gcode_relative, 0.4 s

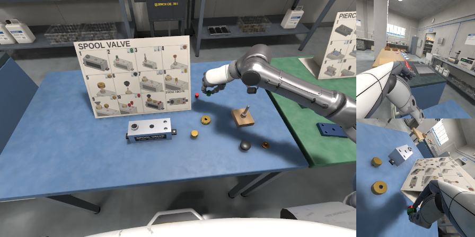R 616 -190 78, 34 0 -94, 11 99 4, 6, tips 16 35 134, 17 64 135, 7 49 68, -11 46 60. L 412 514 330, 75 6 -66, -7 -98 -18, 104, tips 9 10 133, 25 -112 135, 6 -113 135, -11 -113 131. Base. Head -6 54. Camera 126 -6 579, 58 -6 -81, -10 -100 0

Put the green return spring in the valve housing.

T1 G91 G1 X-38.8 Y80.3 Z12.6 A0.0 B0.1 C6.8 S0.0
T2 G91 G1 X0.1 Y0.3 Z-0.2
